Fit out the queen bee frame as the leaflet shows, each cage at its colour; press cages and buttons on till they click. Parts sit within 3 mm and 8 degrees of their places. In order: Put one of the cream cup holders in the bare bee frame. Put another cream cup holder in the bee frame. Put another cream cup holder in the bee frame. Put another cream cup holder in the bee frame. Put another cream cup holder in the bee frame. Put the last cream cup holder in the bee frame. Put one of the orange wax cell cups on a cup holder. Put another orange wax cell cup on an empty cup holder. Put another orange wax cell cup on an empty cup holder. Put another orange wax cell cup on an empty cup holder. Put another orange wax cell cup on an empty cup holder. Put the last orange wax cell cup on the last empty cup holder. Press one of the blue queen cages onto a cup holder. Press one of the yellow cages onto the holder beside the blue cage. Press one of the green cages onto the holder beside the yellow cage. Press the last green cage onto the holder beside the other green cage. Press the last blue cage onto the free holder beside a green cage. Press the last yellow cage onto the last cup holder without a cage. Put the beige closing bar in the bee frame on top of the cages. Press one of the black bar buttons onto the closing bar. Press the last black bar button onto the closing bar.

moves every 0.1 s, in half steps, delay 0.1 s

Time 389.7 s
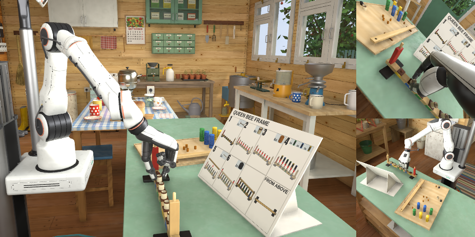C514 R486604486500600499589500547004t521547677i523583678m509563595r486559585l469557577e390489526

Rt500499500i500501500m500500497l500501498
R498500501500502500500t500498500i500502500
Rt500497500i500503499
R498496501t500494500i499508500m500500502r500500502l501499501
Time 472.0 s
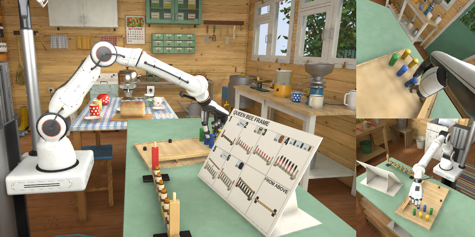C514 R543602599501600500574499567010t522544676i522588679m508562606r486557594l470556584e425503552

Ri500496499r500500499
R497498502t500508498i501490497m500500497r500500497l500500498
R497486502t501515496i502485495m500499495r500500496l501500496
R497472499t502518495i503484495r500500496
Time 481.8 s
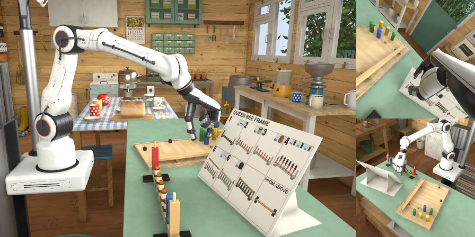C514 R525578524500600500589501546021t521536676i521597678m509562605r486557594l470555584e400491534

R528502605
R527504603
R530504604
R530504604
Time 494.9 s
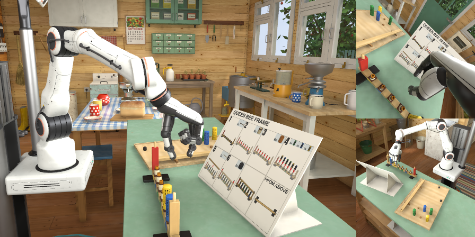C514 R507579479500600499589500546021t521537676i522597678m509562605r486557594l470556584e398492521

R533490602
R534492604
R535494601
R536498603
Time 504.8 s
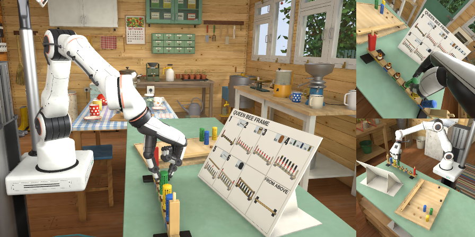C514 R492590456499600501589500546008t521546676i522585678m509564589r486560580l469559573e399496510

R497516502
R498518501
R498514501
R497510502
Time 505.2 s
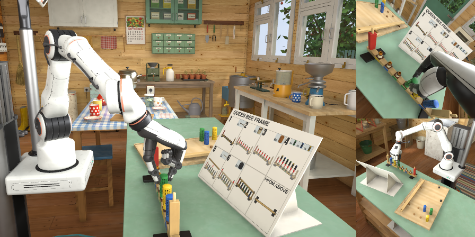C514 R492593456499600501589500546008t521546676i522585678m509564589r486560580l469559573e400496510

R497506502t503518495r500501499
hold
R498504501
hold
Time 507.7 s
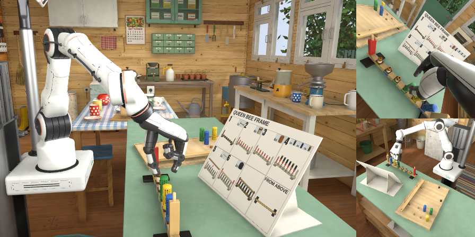C514 R493586463499600501589500545020t521537677i522597678m509561598r486558587l469557579e396492517

R520478601499506498500m500502505r500500503l501498504
R522482604499508498500m500500503r500500503l501500503
R523484606502508499500r500500503
R522488604502506499500r500500503
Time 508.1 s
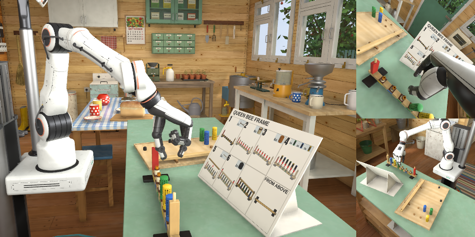C514 R498581485499600500592501540021t521537677i522597678m509562605r486557591l470555584e390488529

R522490607501506497500l500500501
R522492607501506497500
R523494606501506497500
R523496606502506499500
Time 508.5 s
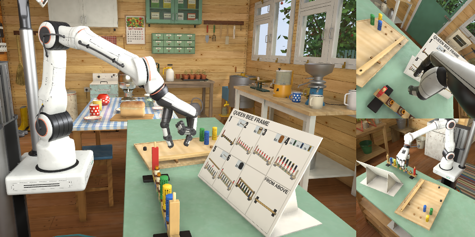C514 R504580508499600501594501535021t521537677i522597678m509562605r486557594l470555585e384487536

R524496607502508499500
R522498604499508498500
R523498606501506497500
R523498606501506497500
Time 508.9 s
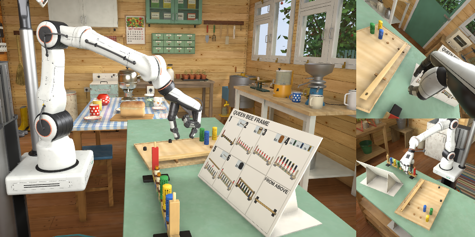C514 R509579531499600500595501530021t521537677i522597678m509562605r486557594l470555585e382486539

R523502608501506497500
R523502608501506497500
R523502606502506499500
R523504606502506499500
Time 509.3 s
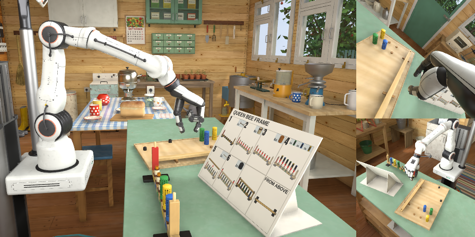C514 R514580554499600500597501525021t521537677i522597678m509562605r486557594l470555585e384487541

R523506606501506497500
R523506606501506497500
R522508607501508497500
R523510606501508497500
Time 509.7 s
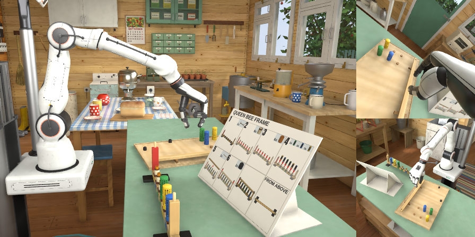C514 R520581576499600500598501520021t521537677i522597678m509562605r486557594l470555585e391488545

R523510606502506499500
R523512606502506499500
R522516607502506499500
R520518603501506497500
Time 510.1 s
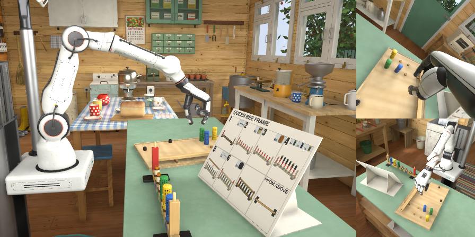C514 R525583599499600500599501515021t521537677i522597678m509562605r486557594l470555585e402492553

R519520599501506497500
R520524596501506497500
R517528577501504497500
R511528559502504499500
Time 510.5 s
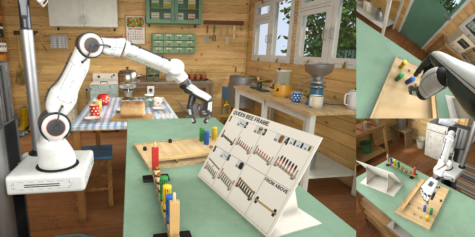C514 R530588620500600499600500510021t521537677i522597678m509562605r486557594l470555585e411498563

R506526536
R502522518
R499514506
R497506502
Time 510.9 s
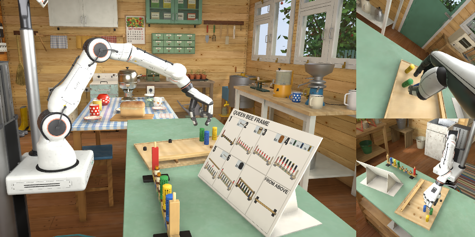C514 R532593627500600500600500508021t521537677i522597678m509562605r486557594l470555585e414500567

hold
R498500501
hold
hold
R501514502
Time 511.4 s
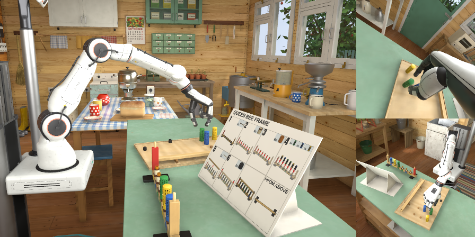C514 R532594627500600500600500509021t521537677i522597678m509562605r486557594l470555585e414500566

R504526502
R504532502
R501526502
R498520501
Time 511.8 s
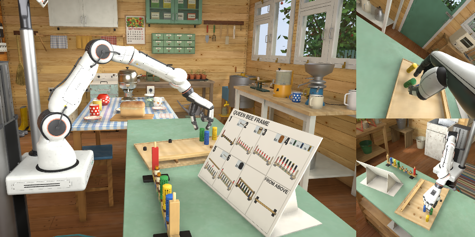C514 R533600627500600500600500509021t521537677i522597678m509562605r486557594l470555585e416502568

R497514502
R497508502
hold
hold
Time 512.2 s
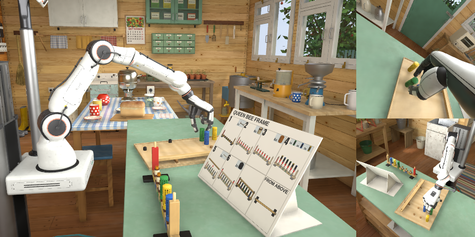C514 R533602627500600500600500509021t521537677i522597678m509562605r486557594l470555585e416502568

hold
R497498499t500505500i500495500
hold
R498498501498502501500i500495500
Rt500504500i500495500
Rt500504500i500495500
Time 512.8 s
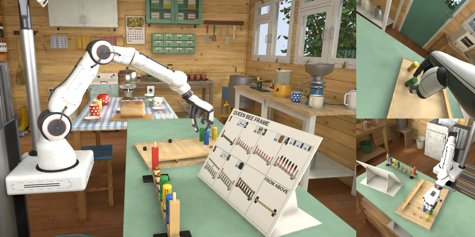C514 R533601627500600500600500508013t522542677i522592678m509562605r486557594l470555585e417502568

Rt500504500i500495500
R497500502t500499500i500499500
R497498502t500506498i501493498m500500499r500500499l500500499
R497486502t501512496i502487496m500500496r500500496l501500496
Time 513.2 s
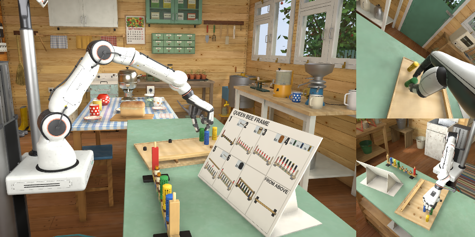C514 R533601627500600500600501508010t522544677i522588679m509562605r486557594l470555585e417502568

R497472499t501518495i502483495m500500495l501501496
R490458487i502484495m500500495r500500496l501501496
R482452471i503484495m500500495r500500496l501501496
R472454447m500500496r500500496
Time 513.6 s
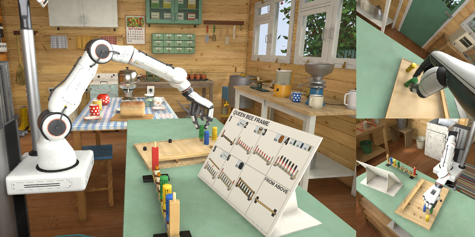C514 R531595625500600500600500508007t522546676i522587678m509562599r486557589l470556580e413499565

R463458426m500500496r500501496l501501497
R457462412m500500496r500501496l500501497
R456466407
R459472403498500501500m500500496r499501496l500501497
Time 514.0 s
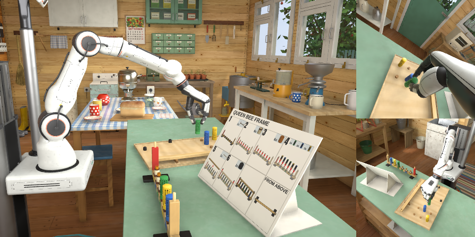C514 R524586608501600500600499508007t522546676i523587678m509562594r486558584l470557576e400491554

R461476399
R463478398m500501497r499502498l500501498
R464480400
R466482396m500502498r500502499l500501499
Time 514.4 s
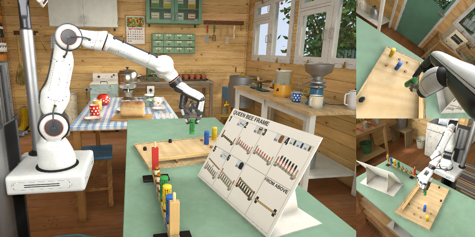C514 R516580586501600500600499508007t522546676i523587678m510563590r486559581l469559573e386487545

R467486398
R469486397
R470486396
R472488395
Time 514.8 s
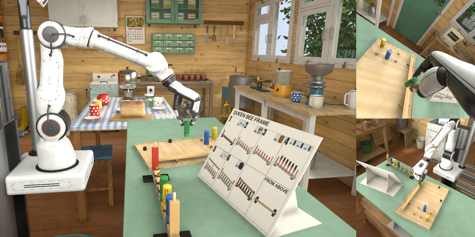C514 R510577564501600500600499508008t522546676i523587678m510564589r486561580l469559573e376486541

R474490394
R473492392
R474492394
R474494394
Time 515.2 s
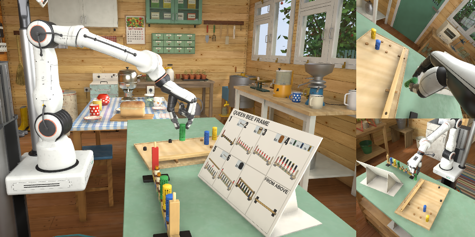C514 R505575540501600500600499508008t522546676i523587678m510564589r486561580l469559573e370486541

R474496394
R474498394t502516495r499501499
R477498394
R475502395497498502500
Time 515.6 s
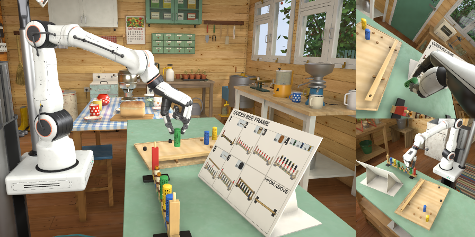C514 R500574517501600500600499508008t522546676i523587678m510564589r486561580l469559572e371486542

R474504394
R472506395
R472510398
R473514399
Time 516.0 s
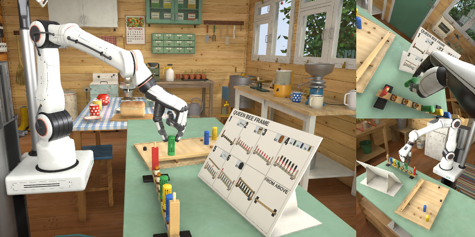C514 R494575494501600500600500509008t522546676i523587678m510564589r485561579l469560572e376486539

R471520405
R476524423
R480528442
R489526467
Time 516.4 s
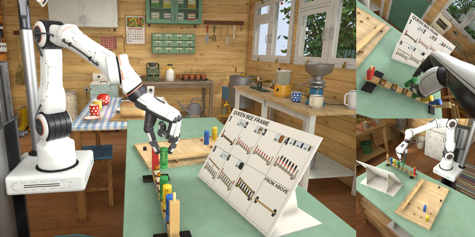C514 R490579474500600500600500509008t522546676i523587678m510564589r485561579l469560572e382487532

R492524484
R496514498
R497506502
hold
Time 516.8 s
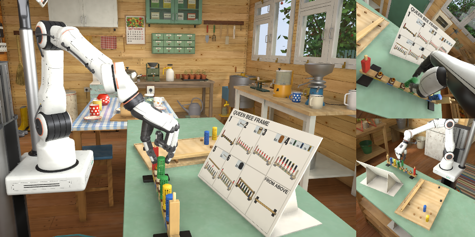C514 R489584471500600499600500509008t522546676i523587678m510564589r485561579l469560572e383487531

hold
hold
R497510502499502498500
R497518502500502496500
